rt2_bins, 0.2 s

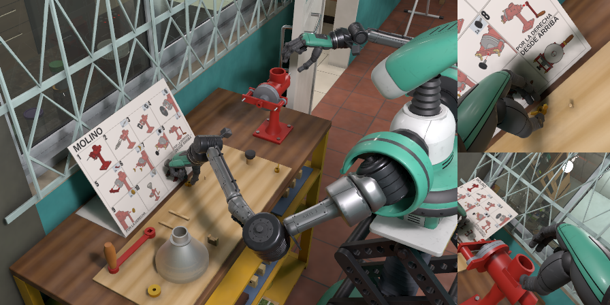R 517 -178 284, 46 39 -80, 61 52 60, 50, tips 15 15 124, 24 79 125, 6 80 125, -10 40 66, -21 39 59. L 613 255 34, -1 0 -100, -100 5 1, 23, tips 16 -29 123, 23 -66 124, 6 -68 124, -10 -40 65, -21 -40 59. Base. Camera -166 1081 1024, 47 -63 -62, -80 -60 0

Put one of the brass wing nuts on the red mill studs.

0 128 128 128 128 128 128 122 128 128 128 128 128 128 128 128 128 128 128 128 128 128 128 128 128 122 128 128 128 181 126 143 132 129 120 131 128 121 131 128 128 130 128 129 130 128 128 128
